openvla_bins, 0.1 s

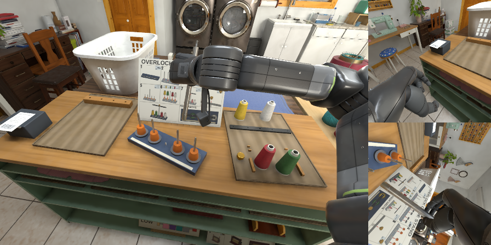R 19 -140 500, 28 -20 94, -95 -18 25, 10, tips 15 34 124, 22 60 126, 4 59 125, -12 58 122, -28 56 110. L -536 180 381, 26 43 87, 79 43 -45, 26, tips 15 -19 124, 15 -75 126, 7 -43 74, -10 -41 66, -21 -39 60. Base. Head -22 36. Camera 1336, 3 -75 -66

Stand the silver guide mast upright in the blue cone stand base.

127 128 128 128 128 128 0 128 128 128 128 128 128 128 128 128 128 128 128 128 128 128 127 128 128 128 128 128 70 128 128 128 128 128 128 128 128 128 128 128 128 128 128 128 128 128 128 128 128
